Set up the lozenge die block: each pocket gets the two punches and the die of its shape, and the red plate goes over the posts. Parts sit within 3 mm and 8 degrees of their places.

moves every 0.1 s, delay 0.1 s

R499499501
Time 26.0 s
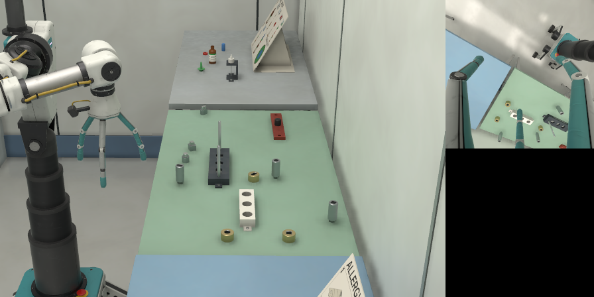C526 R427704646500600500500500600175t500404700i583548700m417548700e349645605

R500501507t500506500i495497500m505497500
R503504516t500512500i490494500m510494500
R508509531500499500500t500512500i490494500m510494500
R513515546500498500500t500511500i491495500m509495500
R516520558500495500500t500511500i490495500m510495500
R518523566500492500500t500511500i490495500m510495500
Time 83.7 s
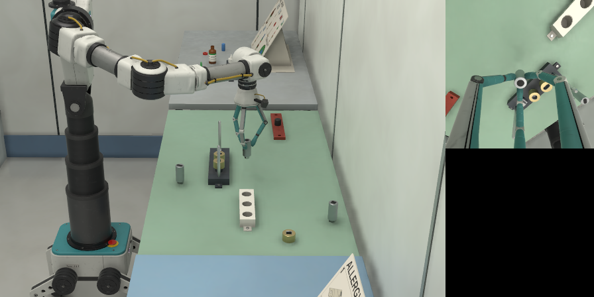C526 R518746768501600500402501480022t500483698i517509699m486509699e447669715

R445486520
R454491517
R468499512
R480505508
R490506505
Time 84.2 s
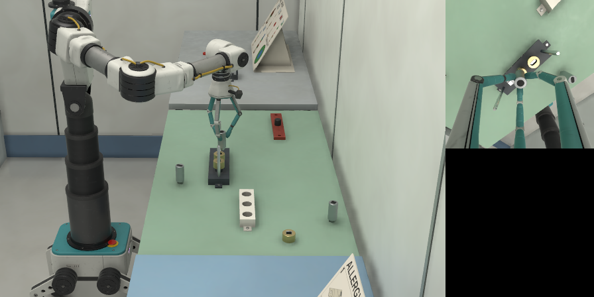C526 R499743774501600500403501476022t500483698i517509699m486509699e440668708

R495503503
hold
R498498501
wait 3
R499499501500499501500
R500501501
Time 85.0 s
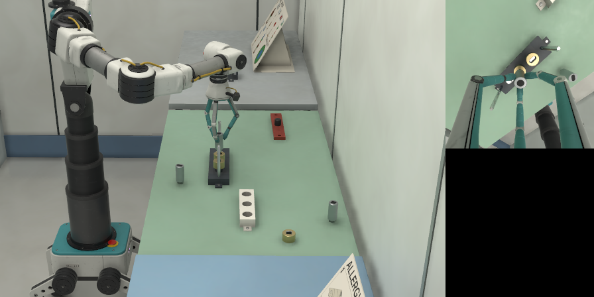C526 R497744775500600500403500476022t500483698i517509699m486509699e439669708

R500503501499499502500
R500504502t500513496i478489492m521490492
R500504502
R499504501
R499504501
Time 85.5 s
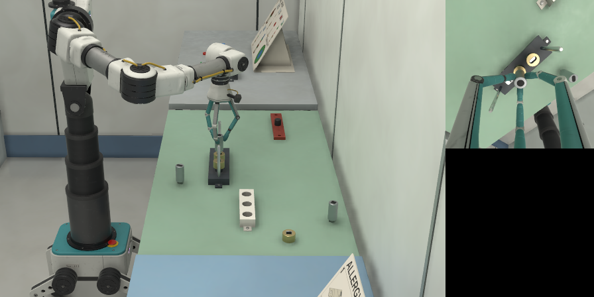C526 R498746775498600499403498475022t500483698i517509699m486509699e441670709

R499504500
R499504501
R499504501
R499503501
hold
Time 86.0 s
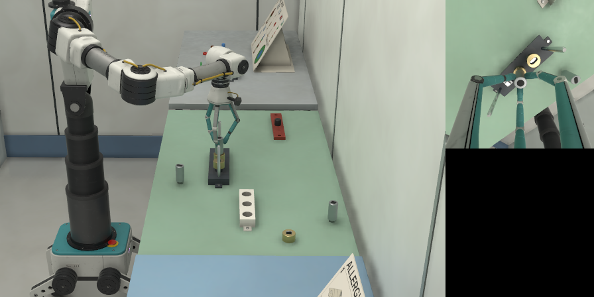C526 R498749775498600499403498475022t500483698i517509699m486509699e440671709

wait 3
Rt500510497i483492494m516492494
R499497501t500503499i494497498m505497498
R499489501t500499500i501500500m499500500
R498480500t500499500i501501500m499501500e498490496
R492469496500499500500t500498500i501501500m499501500e493485491
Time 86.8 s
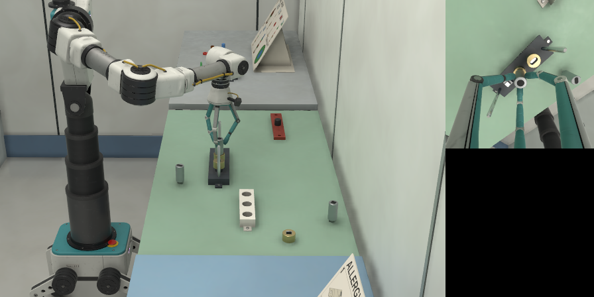C526 R498747775498600499403498475026t500482699i518510699m484510699e440670709

R484466490500496500500t500500499m501500500
R476474484500489500500t500497500i503501500m498501500
R472486480500483500500t500495501i503502500m495502500
R471497479500478500500
R472502479500476500500t500497501
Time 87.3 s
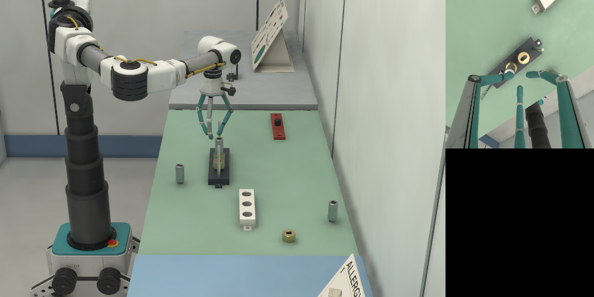C526 R490739768499600499408499460035t500477699i521512699m480512699e433666702

R472504480500475500500t500498500
R472504480501475500500i501500500
R472504480501475500500t500499500m499500500
R473504480501476500500
R472505480500476500500
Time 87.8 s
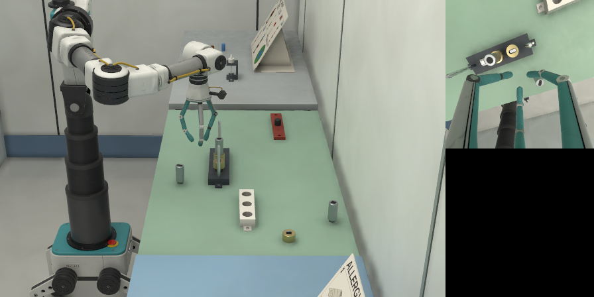C526 R479741760500600500427500431038t500475699i522512699m478512699e421665694

R472506480500476500500
R472508480500475500500
R473511480500477500500
R475517482500482500500
R479523486500489500500
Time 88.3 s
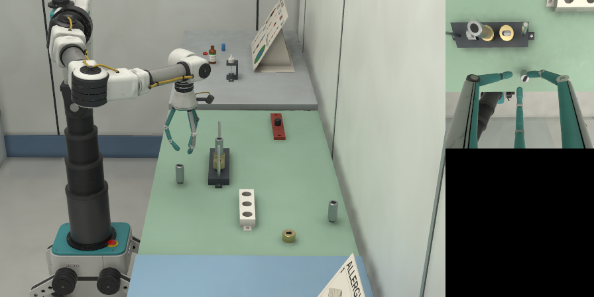C526 R469744752500600500451500413038t500475699i522512699m478512699e410664689

R486523491
R492520496
R497512499
hold
hold
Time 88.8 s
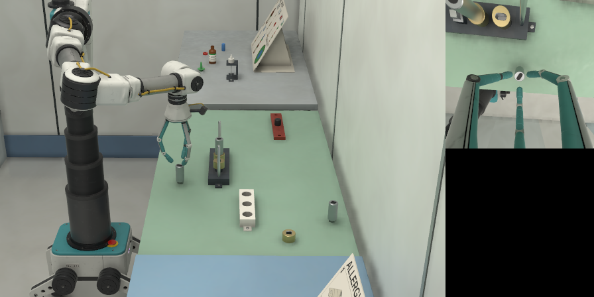C526 R465752749500600500457500410038t500475699i522512699m478512699e404665687

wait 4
R499505502
R499511502
R499517502
R500520501t500503500i498499500m502499500
R499518500t500505500i496498500m504498500
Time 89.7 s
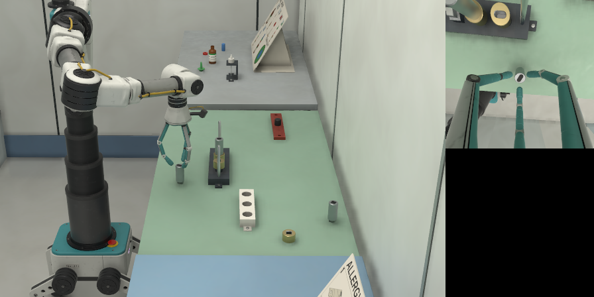C526 R465755749500600500457500410038t500475699i522512699m478512699e404666687

R499514501m504498500
R499508501t500505500i496498500m504498500
Rt500505500i496498500m504498500
Rt500505500i496498500m504498500
Rt500501500i499500500m501500500
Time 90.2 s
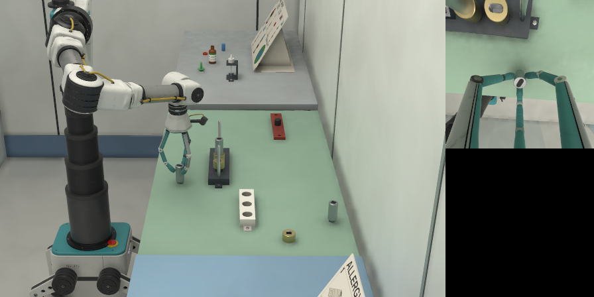C526 R465761749500600500457500410026t500481700i517510699m483510699e405668688

Rt500506498i492495497m508495497
Rt500512496i484491494m516491494
R499494501t500517493i479488491m521488491
R500485501t500516494i480488492
R505476503500503500500m520488492
R511471506500508500500t500514496i480487492e506492501
R516472508500515500500
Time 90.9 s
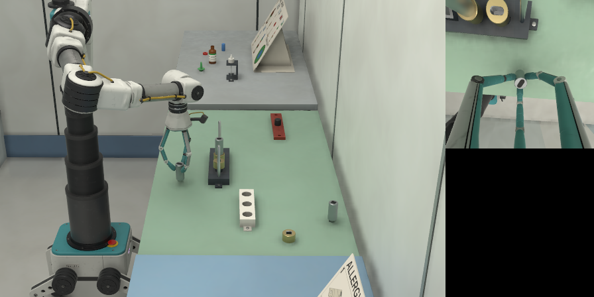C526 R466757749500600500455500410022t500484698i516510699m485509699e406666688

R518477509500520500500
R518482509500523500500
R518486508500525500500
R518489508500525500500
R518490508500526500500
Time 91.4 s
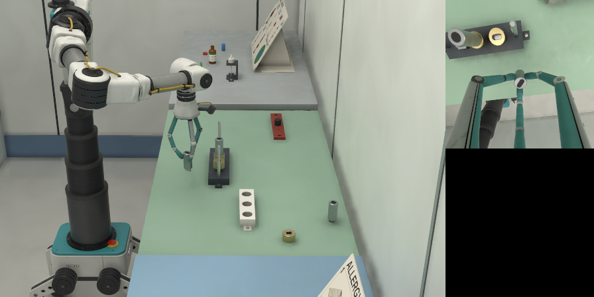C526 R473750752500600500435500424022t500484699i516510699m485509699e411666689

R518490508500525500500
R518490508499525499500
R518490509499525499500
R518490508499525499500
R518490508500525500500
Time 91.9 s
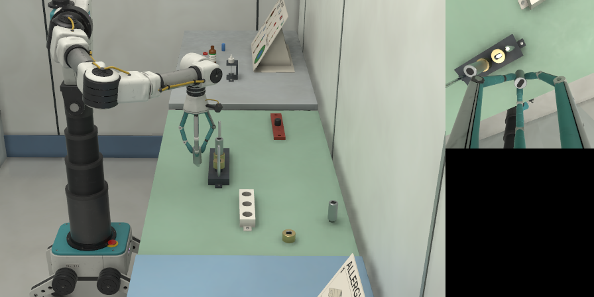C526 R481747755500600500411500455022t500484699i516510699m485509699e419667693

R518490508500525500500
R518490509500525500500e515498508
R519490509500525500500e515497508
R521491510500522499500
R526491511500518499500
